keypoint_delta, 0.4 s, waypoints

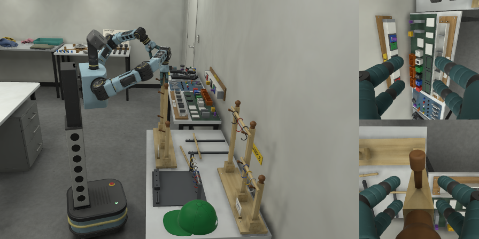R -79 671 2087, 0 100 0, -11 0 99, 47, tips 19 -32 131, 19 31 131, -19 32 131, -19 -31 131. L -122 529 2241, 65 76 7, -76 65 -7, 39, tips 19 27 131, 19 -28 131, -19 -28 131, -19 27 131. Base. Camera 1060, 2 42 91, 100 -5 0

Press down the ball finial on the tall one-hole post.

R501499501501500495499501504t500500500i500500500m500500500r500500500 L502501501497502499504497500t500500500i500500500m500500500r500500500 B500500500
